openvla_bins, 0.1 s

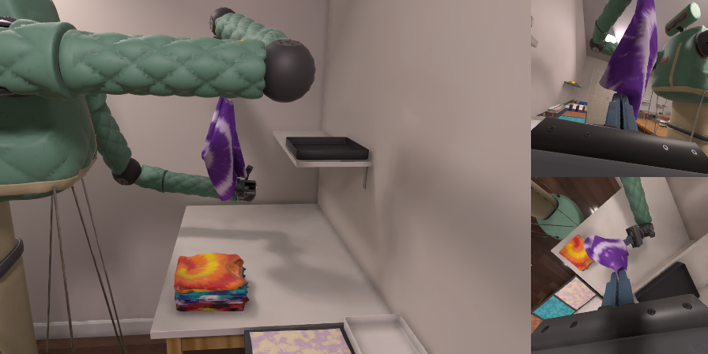R -118 -272 1222, 3 90 44, 32 -43 85, 2. L -104 16 1382, -10 -22 -97, -99 -5 12, 2. Base. Camera 1472, 2 -96 -27

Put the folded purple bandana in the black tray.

129 131 125 130 130 132 0 127 122 132 134 127 128 12 128 128 128
